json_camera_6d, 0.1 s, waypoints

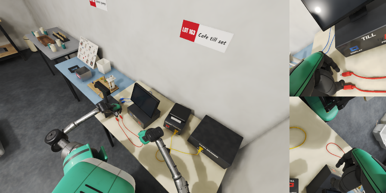R 31 236 816, 25 -10 96, -72 65 25, 17, tips 15 24 124, 15 70 125, 6 44 74, -10 40 66, -22 39 60. L -218 148 1078, 0 69 73, -51 63 -59, 13, tips 15 -27 124, 15 -66 125, 6 -44 74, -10 -41 66, -21 -39 60. Base. Camera 963, 2 -68 -74
{"right": {"position": [0.031, 0.236, 0.816], "rotation": [0.652, 0.754, -0.087, -0.718, 0.649, 0.251], "gripper": 0.017, "thumb": [0.015, 0.024, 0.124], "index": [0.015, 0.070, 0.125], "middle": [0.006, 0.044, 0.074], "ring": [-0.010, 0.040, 0.066], "little": [-0.022, 0.039, 0.060]}, "left": {"position": [-0.218, 0.148, 1.078], "rotation": [0.862, 0.366, -0.351, -0.507, 0.628, -0.590], "gripper": 0.013, "thumb": [0.015, -0.027, 0.124], "index": [0.015, -0.066, 0.125], "middle": [0.006, -0.044, 0.074], "ring": [-0.010, -0.041, 0.066], "little": [-0.021, -0.039, 0.060]}, "base": [0.000, 0.000, 0.000]}

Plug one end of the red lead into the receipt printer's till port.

{"right": {"position": [0.031, 0.236, 0.816], "rotation": [0.649, 0.756, -0.084, -0.719, 0.646, 0.255], "gripper": 0.018, "thumb": [0.015, 0.025, 0.124], "index": [0.015, 0.069, 0.125], "middle": [0.006, 0.044, 0.073], "ring": [-0.010, 0.040, 0.066], "little": [-0.021, 0.039, 0.060]}, "left": {"position": [-0.220, 0.151, 1.082], "rotation": [0.858, 0.372, -0.353, -0.513, 0.618, -0.595], "gripper": 0.013, "thumb": [0.015, -0.027, 0.124], "index": [0.016, -0.066, 0.125], "middle": [0.006, -0.044, 0.074], "ring": [-0.010, -0.041, 0.066], "little": [-0.021, -0.039, 0.060]}, "base": [0.000, 0.001, 0.001]}
